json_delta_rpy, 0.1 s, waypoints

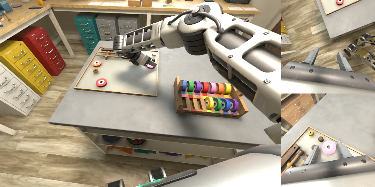R 604 -193 43, 27 -69 -67, -93 -37 1, 60. L 335 327 217, 31 -15 -94, -79 -59 -17, 61. Base. Head -14 52. Camera 113 -18 428, 60 -15 -79, -24 -97 0

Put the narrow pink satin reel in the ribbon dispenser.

{"right": {"position": {"x": 0.7, "y": -2.6, "z": -19.2}, "rotation": {"roll": 0.5, "pitch": 0.0, "yaw": 0.0}}, "left": {"position": {"x": -0.3, "y": 0.2, "z": 0.0}, "rotation": {"roll": 0.1, "pitch": 0.1, "yaw": 0.5}}, "head": {"pan": 0.3, "tilt": 0.0}}
